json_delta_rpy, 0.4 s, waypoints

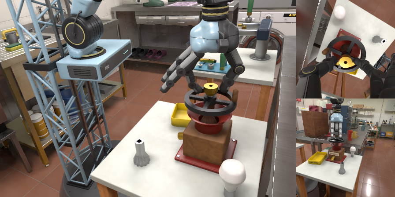R 618 -278 1072, 1 0 -100, -98 -22 -1, 45, tips 0 -35 176, 30 125 157, 0 33 178, -30 125 157. Camera 647 -838 1357, -31 81 -50, 95 31 -8

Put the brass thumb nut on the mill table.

{"arm": {"position": {"x": -0.5, "y": -0.2, "z": 0.4}, "rotation": {"roll": -0.1, "pitch": 0.4, "yaw": -34.1}, "thumb": {"thumb_x": 0.0, "thumb_y": 0.1, "thumb_z": -0.1}, "index": {"index_x": 0.0, "index_y": -0.3, "index_z": 0.1}, "middle": {"middle_x": 0.0, "middle_y": -0.1, "middle_z": 0.0}, "ring": {"ring_x": 0.0, "ring_y": 0.0, "ring_z": 0.4}}}
